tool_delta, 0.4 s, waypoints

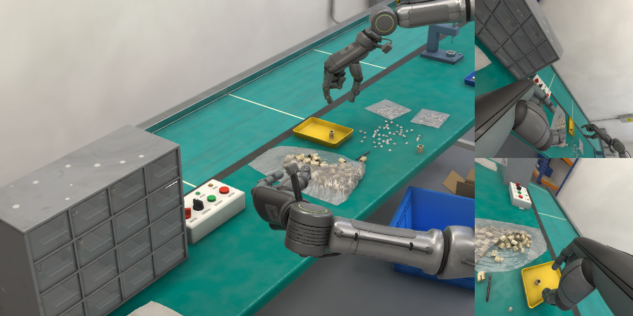R 272 916 1929, 0 100 -1, -100 0 -10, 27, tips 18 25 148, 18 87 149, 7 52 89, -12 48 79, -25 46 71. L 86 761 1257, 41 5 91, 85 -38 -36, 24, tips 18 -27 148, 18 -84 149, 7 -52 89, -12 -48 79, -25 -46 71. Camera 1050, -1 50 87, 100 3 0

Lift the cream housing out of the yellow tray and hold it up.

R484523553500499497501t500500500i500500500m500500500r500500501l500500500 L529491582477553500501t500500500i499500500m500500500r500500500l500500500
